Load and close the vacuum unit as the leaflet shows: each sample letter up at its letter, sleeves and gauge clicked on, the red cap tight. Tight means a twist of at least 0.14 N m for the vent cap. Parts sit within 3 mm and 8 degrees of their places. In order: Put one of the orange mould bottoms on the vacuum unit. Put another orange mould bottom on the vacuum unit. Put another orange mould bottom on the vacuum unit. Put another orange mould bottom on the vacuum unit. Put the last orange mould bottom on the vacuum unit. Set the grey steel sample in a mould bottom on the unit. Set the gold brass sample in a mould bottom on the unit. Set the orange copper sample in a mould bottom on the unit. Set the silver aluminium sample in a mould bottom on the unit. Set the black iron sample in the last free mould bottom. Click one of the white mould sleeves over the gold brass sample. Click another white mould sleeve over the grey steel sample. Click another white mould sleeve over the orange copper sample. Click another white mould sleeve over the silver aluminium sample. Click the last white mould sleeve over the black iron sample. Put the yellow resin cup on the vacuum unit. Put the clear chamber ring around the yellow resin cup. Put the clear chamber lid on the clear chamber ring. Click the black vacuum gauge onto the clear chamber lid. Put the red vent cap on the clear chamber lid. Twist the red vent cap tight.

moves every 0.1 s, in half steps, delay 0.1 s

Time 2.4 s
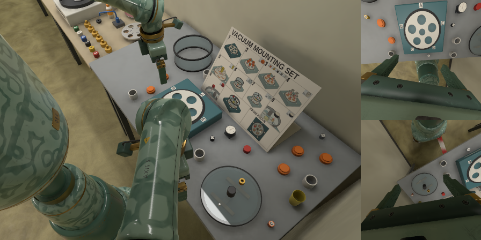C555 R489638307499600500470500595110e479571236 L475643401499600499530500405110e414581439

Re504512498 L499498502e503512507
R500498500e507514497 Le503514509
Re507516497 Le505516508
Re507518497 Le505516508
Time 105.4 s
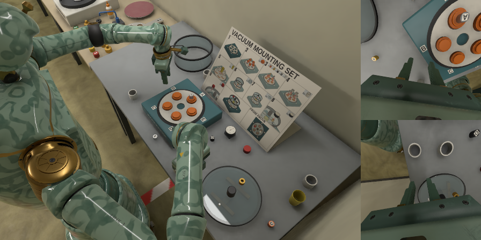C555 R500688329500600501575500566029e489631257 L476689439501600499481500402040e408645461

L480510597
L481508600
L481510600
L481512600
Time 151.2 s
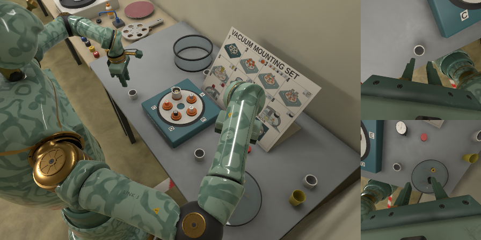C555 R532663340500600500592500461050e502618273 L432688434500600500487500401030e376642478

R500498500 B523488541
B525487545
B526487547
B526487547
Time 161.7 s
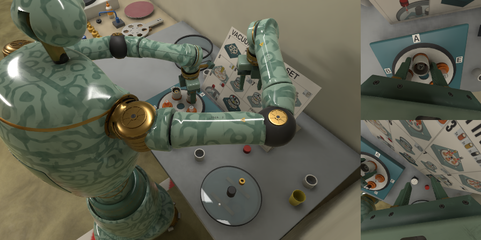C555 R553663397500600500600500492050e547618325 L502696415500600499519499402050e434645442

hold
R506508473500500500508 L498470499
R514518445 L495444504e502472511
R522526419 L482434524e488468533
R528528409 L463440550e471470552
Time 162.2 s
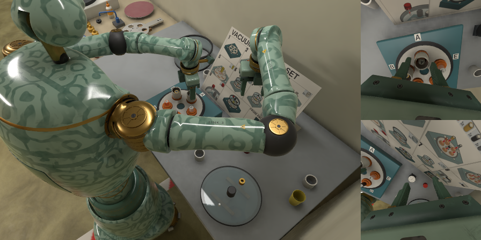C555 R555665389500600500600500492058e546619320 L501688416500600499519499402050e435642443

R533528405 L449456574
R537526403 L439470589
R543526401 L434484593
R548526405 L433488595
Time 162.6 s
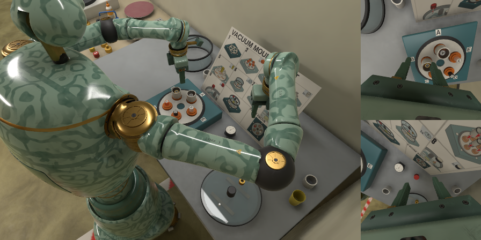C555 R563672369500600501600500492058e541622302 L490680432501600500519500402050e425637456

R553526408 L433490595e429504554
R555526412 L435492596
R557528413 L435494596
R562528416 L435492596
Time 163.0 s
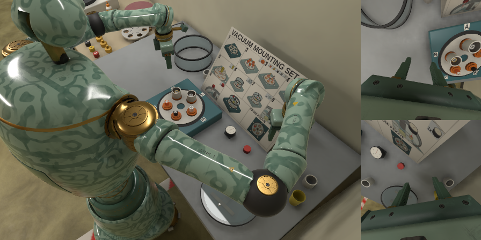C555 R574678350500600501600500492058e535624290 L477678452501600499519499402050e410637468

R565530418 L436492592e431502529
R569532423498500499500 L439492587e438504522
R570538426 L450492570e451500516
R570544433 L463492553e466496511
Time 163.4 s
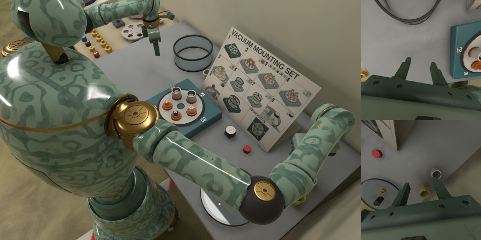C555 R589684333499600501600501492058e533624286 L464676471501600499519499402050e395638475

R557552449 L480494530502500501500e482498505
R541554467
R521546483
R506536494
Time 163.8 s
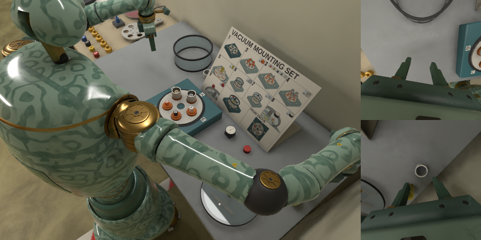C555 R599695323499600501600501492058e536625291 L461675477500600500519500402050e390637476

R501518503
R499504502500500500500
hold
R500500500
hold
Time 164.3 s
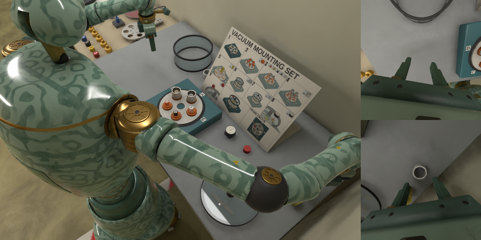C555 R600699323499600501600501492058e536626292 L461676477500600500519500402050e390637476

hold
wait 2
R502492518
R504488534
R503496528
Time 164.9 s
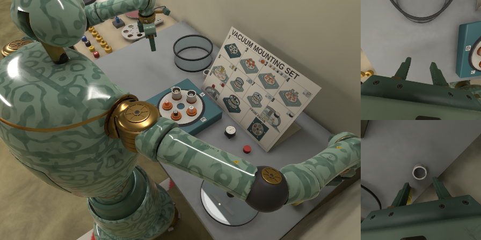C555 R600698324500600501600501492058e537626293 L461675477500600500519500402050e390637476

R501506510498500499500
hold
hold
hold
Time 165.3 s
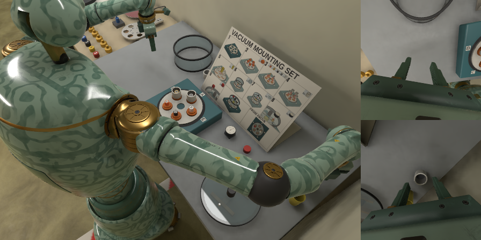C555 R600699327500600500600500492058e538626295 L461676477500600500519500402050e390637476

hold
hold
R498516499
R498534499
R498542499
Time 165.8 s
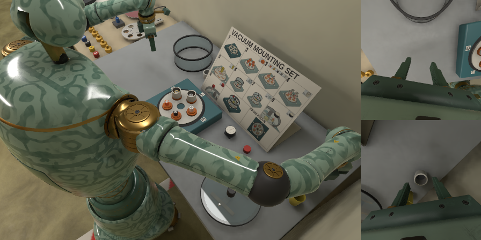C555 R600701327500600500600500492058e538626295 L461676477500600500519500402050e390637476

R498538499
R498530499
R500520500
R499510502
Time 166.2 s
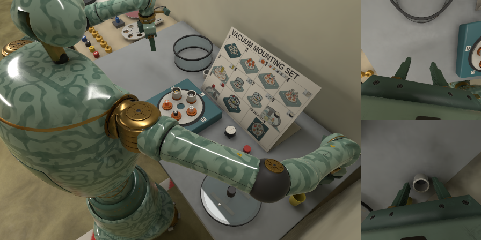C555 R600709327500600500600500492058e539628298 L461676477500600500519500402050e390637476

R498502499
hold
R498498499500500500469
hold
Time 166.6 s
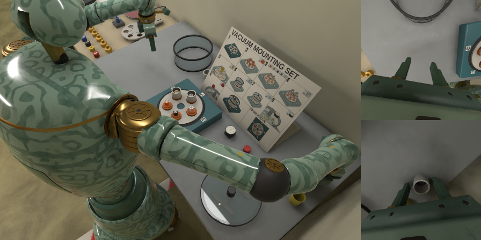C555 R600709327500600500600500492058e539628298 L461676477500600500519500402050e390637476

hold
hold
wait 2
R500476500
R496452502
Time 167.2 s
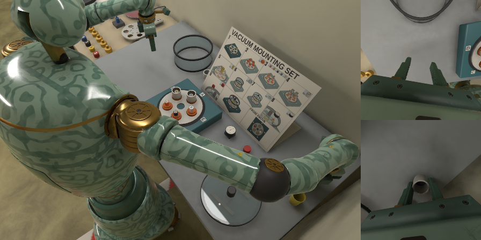C555 R600709328500600500600500492038e540628298 L461676477500600500519500402050e390637476

R472440517
R445442533
R425448549
R412456558502500501500
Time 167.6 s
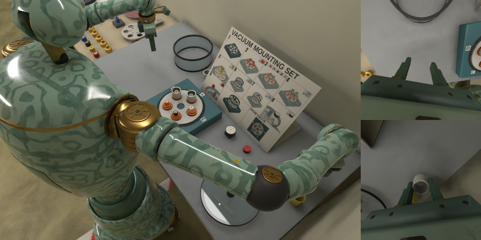C555 R595699331500600500600500492038e536626292 L461676477500600500519500402050e390637476

R407464561e483500475
R406468560e489506483 Le502502501
R405472562
R405472562
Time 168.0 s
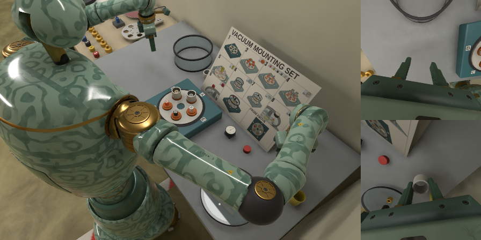C555 R576690343501600500600499492038e532625286 L461676477500600500519500402050e390638477

R403476561
R402476563
R402478563
R401480564
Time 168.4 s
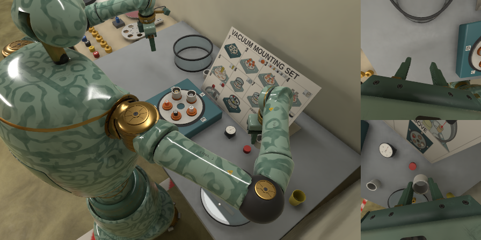C555 R556685356501600500600499492038e533625288 L461676477500600500519500402050e390637476

R401480564
R402482563
R402482563e535492571
R401484564e536486581
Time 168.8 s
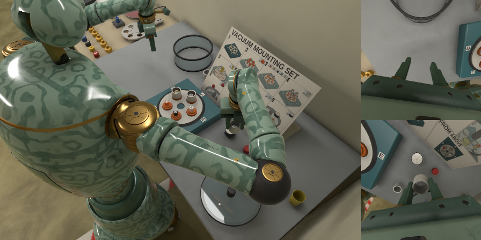C555 R536681369501600499600499492038e539625297 L461676477500600500519500402050e390637476

R401484564502500501500e532486597
R401486564e528490607
R401488564
R399490563 L498498499
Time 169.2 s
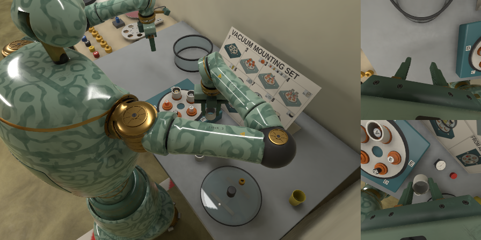C555 R516677383501600500600499492038e546622317 L461676477500600500519500402050e390637476

R399492563502500504500
R399494563
R399498563
R401504560
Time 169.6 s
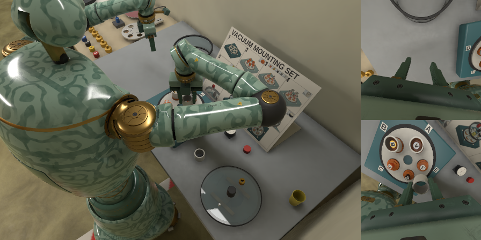C555 R495676396500600500600500492038e547622345 L460676477500600500519500402050e390637476

R414516551
R432528542
R460532524
R486528507
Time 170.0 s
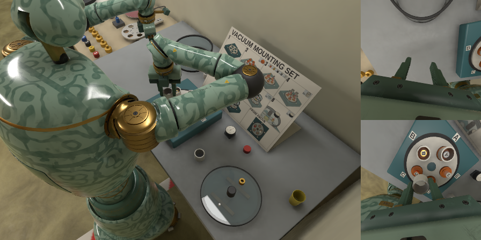C555 R478679407500600500600500492038e539625368 L460676477500600500519500402050e390637476

R497520501
R498510499
R498504499
hold
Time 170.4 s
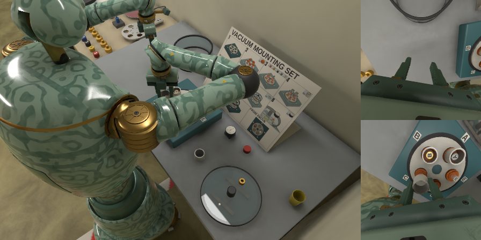C555 R476683408500600500600500492038e538628370 L461675477500600500519500402050e390637476

hold
hold
hold
R500526500
R500548500
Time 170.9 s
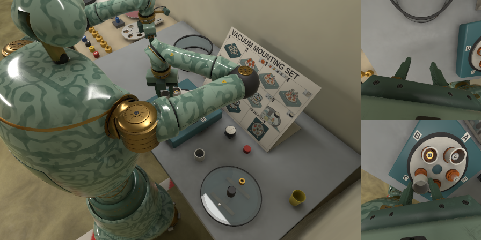C555 R476683408500600500600500492038e538628370 L460676477500600500519500402050e390637476

R500544500
R500524500
R498516499
R499514497
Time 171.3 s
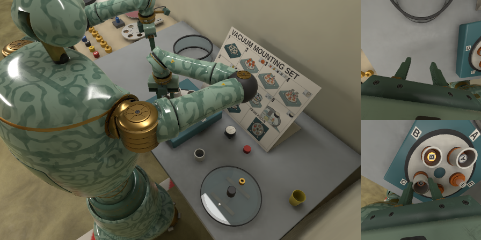C555 R477692408500600500600500492038e538633370 L461676477500600500519500402050e390637476

R498514499
R500516500
R500522500
R500526500
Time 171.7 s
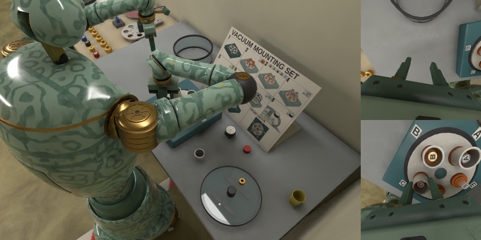C555 R476693408500600500600500492038e537634370 L460675476500600500519500402050e390637476

R499524497
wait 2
R499522497
R499526497
hold
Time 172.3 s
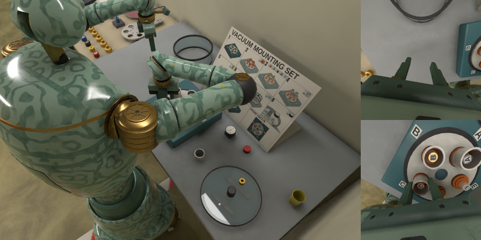C555 R476695408500600501600500492038e537634369 L460675476500600500519500402050e390637476

hold
hold
R499512497
R499500497
R499494497
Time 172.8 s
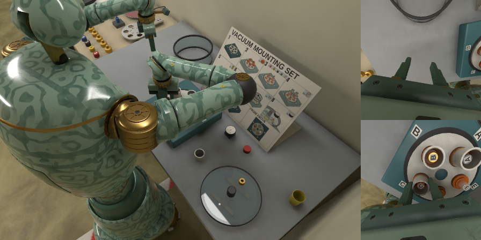C555 R476694408500600501600500492038e537634369 L460676477500600500519500402050e390638476

R499492497
R499492497
hold
hold
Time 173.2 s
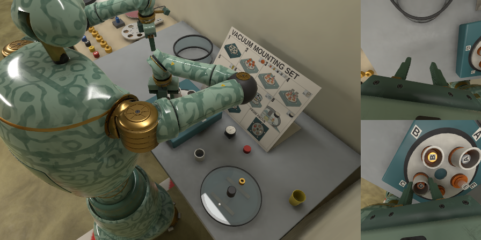C555 R476694408500600501600500492038e538634369 L460675477500600500519500402050e390637476

hold
R498504499
R499508497
R499506497
R499502497498500499512
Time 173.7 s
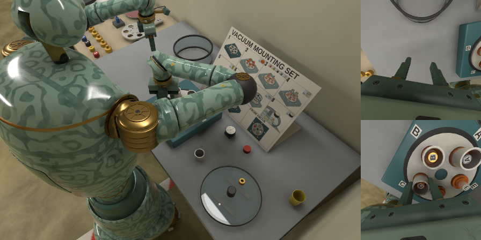C555 R476694408500600501600500492038e538634369 L460675477500600500519500402050e390637476

hold
hold
hold
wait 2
R500472500
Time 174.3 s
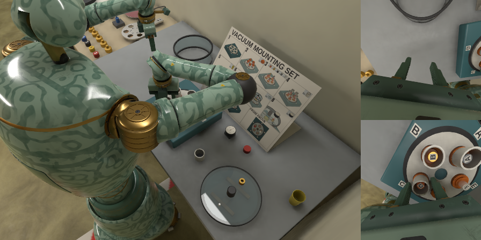C555 R476695408500600500600500492050e537634370 L460675477500600500519500402050e390637476

R501446506500498500500
R511440531497488501500
R523452560494476501508
R536470583491470499500
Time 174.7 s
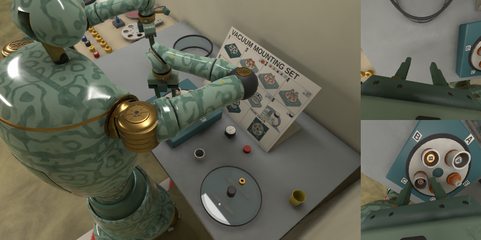C555 R477686411500600499600500496050e537629371 L460675477500600500519500402050e390637476

R545486592491470499500
R554494593491468499500
R561500590492468497500
R569506585493468496500
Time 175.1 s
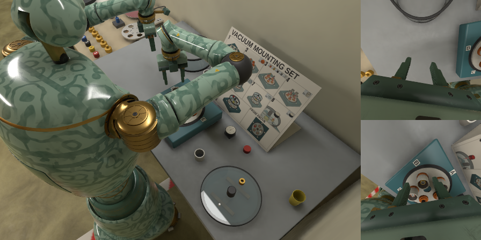C555 R487682429501600492598501518058e533621378 L460676477500600500519500402050e390637476

R574512581493468496500
R580516576493468496500
R586520570494468494500
R590526563494468494500
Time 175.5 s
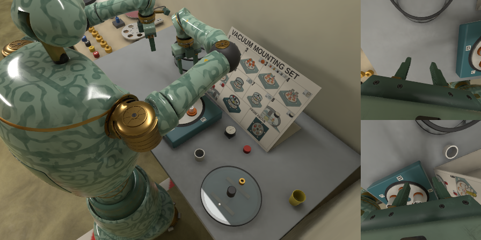C555 R502684447504599487591501540058e525618387 L460676477500600500519500402050e390637476

R587532557494468494500
R576540545495470492500
R560546529497476493500
R533544515499486494500
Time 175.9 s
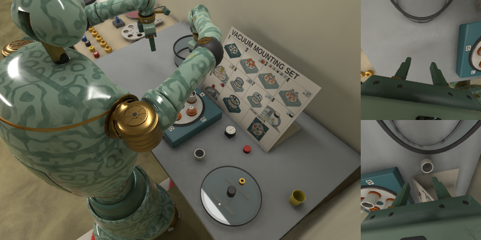C555 R519691459510598484580501560058e514623397 L460676477500600500519500402050e390637476

R511536505
R501522498
hold
R501502498500500500500
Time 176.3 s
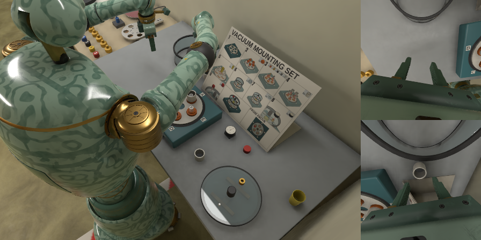C555 R524698461513598484576500565058e510628399 L460676477500600500519500402050e390637476

R498500499
hold
hold
hold
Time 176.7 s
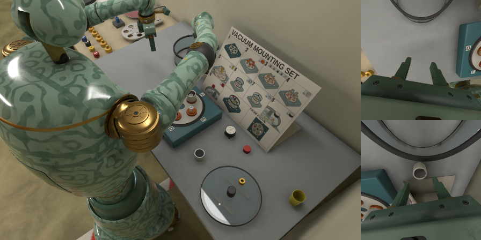C555 R523698461513598484576500565058e510629399 L460676477500600500519500402050e390637476

R494510506
R488524514
R489540510
R495544504
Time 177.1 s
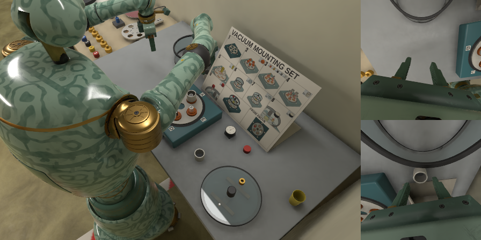C555 R522702463513598484576500565058e506631401 L460676477500600500519500402050e390637476

R500536500
R500524500
hold
R498502499
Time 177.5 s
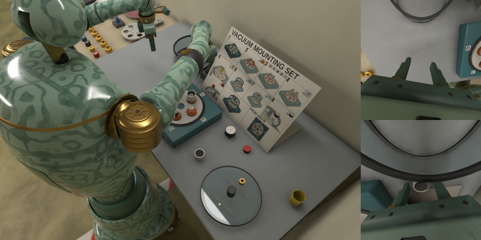C555 R522709463513598484576501565058e501637403 L460676477500600500519500402050e390637476

hold
R501498498500500500469
R500498500
hold
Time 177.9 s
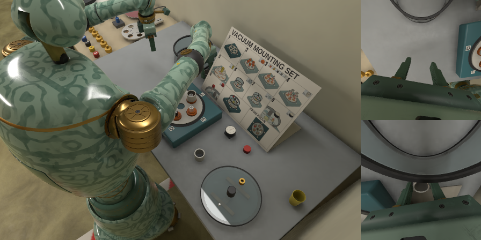C555 R522709463513598484576500565038e502637403 L460676477500600500519500402050e390637476

hold
hold
hold
R500476500
R497452498
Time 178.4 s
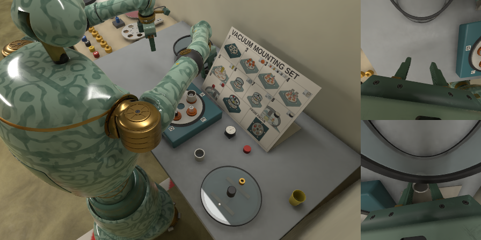C555 R522709463513598484576501565037e501637403 L460676477500600500519500402050e390637476

R478440486
R456440469
R440444453
R431450441
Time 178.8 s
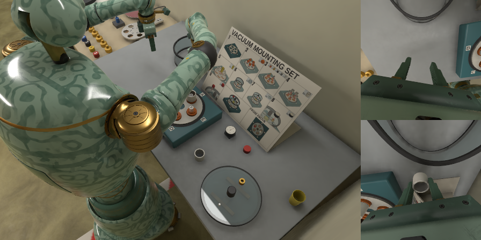C555 R516696459514598484576499565037e511627398 L461676477500600500519500402050e390637476

R432454432499500502500e551462459
R438456426
R447460420
R453462415
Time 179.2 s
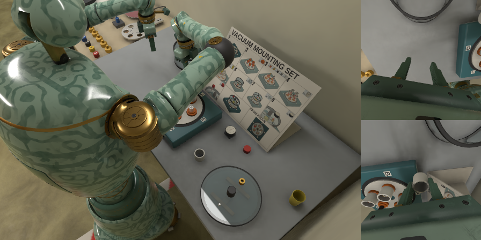C555 R503687445514598485576499565037e522618390 L460676477500600500519500402050e390637477

R465464408
R477466404
R491472401499502502500
R502476401
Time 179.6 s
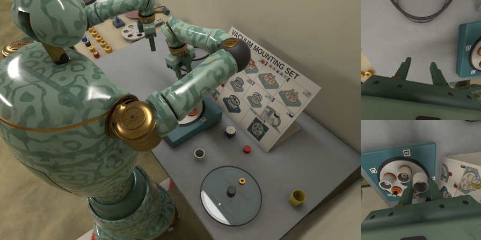C555 R496680425514598485576499565037e531612379 L460676477500600500519500402050e390637477

R515482400
R521488402
R524504415
R523518436
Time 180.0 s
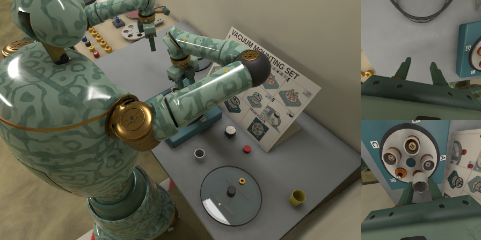C555 R500677405514598485576499565037e540609363 L460676477500600500519500402050e390637477

R514526464
R504526486
R500518500
R499510502
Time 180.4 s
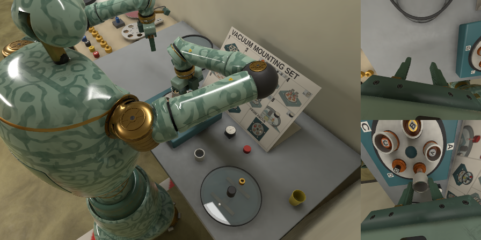C555 R502682398514598484576500565037e543612356 L460676477500600500519500402050e390637477

hold
hold
hold
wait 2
R498526499
